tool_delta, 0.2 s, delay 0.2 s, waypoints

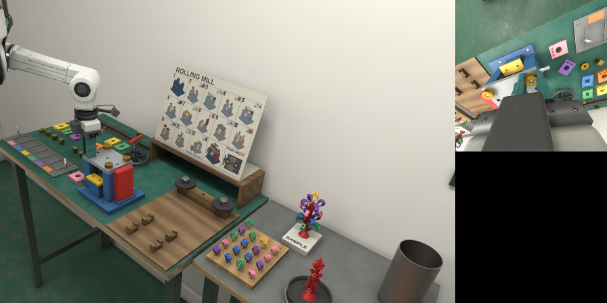R -383 587 1031, 0 100 0, -66 0 75, 24. Base. Camera 741, 6 46 89, 99 -12 0

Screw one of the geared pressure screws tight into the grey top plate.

R500500499500500500510 B500500500
